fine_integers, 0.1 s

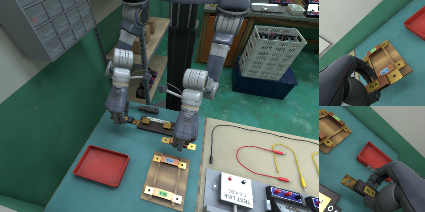R 509 -136 97, 0 0 -100, 100 0 0, 18, tips 15 31 124, 24 64 125, 7 63 125, -10 43 56, -22 42 51. L 559 103 95, 4 1 -100, -100 1 -4, 18, tips 15 -30 124, 24 -63 125, 7 -63 125, -10 -42 56, -22 -42 51. Base. Camera 847 106 633, -62 -17 -77, -25 97 0
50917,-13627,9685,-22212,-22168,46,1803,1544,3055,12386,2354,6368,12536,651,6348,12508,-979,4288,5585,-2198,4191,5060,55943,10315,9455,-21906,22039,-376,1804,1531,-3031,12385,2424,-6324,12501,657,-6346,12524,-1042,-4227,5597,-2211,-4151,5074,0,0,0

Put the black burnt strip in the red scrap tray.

55417,-15821,9758,-22247,-22176,51,344,1704,4811,11784,2277,5322,12237,621,5484,12083,-989,4310,5578,-2130,4109,5128,51435,9254,9350,-22001,22053,-265,301,1712,-4930,11743,2266,-5355,12190,599,-5437,12178,-1063,-4249,5581,-2176,-4149,5062,-2,-1,-1
